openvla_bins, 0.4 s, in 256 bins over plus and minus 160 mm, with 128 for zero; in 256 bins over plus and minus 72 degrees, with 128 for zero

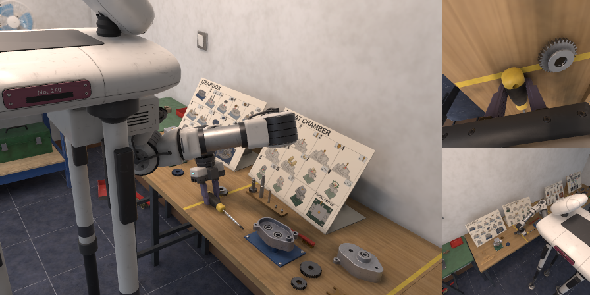R -32 178 1340, 15 98 16, 81 -22 55, 33. Base. Camera 753, 6 -90 -43

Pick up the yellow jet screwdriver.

129 118 123 128 128 128 0 128 128 128
